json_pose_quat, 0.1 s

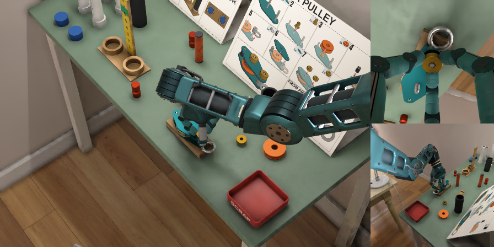R 545 80 64, 0 0 -100, 18 98 0, 22, tips 0 -20 151, 17 10 152, -16 9 151. Base. Camera -105 724 1316, 45 -41 -80, -70 -71 -3
{"arm": {"position": [0.545, 0.080, 0.064], "rotation": [0.002, -0.091, -0.996, -0.001], "gripper": 0.022, "thumb": [0.000, -0.020, 0.151], "index": [0.017, 0.010, 0.152], "middle": [-0.016, 0.009, 0.151]}, "base": [0.000, 0.000, 0.000]}

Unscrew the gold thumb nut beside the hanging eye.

{"arm": {"position": [0.545, 0.079, 0.064], "rotation": [0.000, 0.133, -0.991, -0.001], "gripper": 0.007, "thumb": [0.000, -0.012, 0.148], "index": [0.006, 0.003, 0.146], "middle": [-0.006, 0.004, 0.147]}}
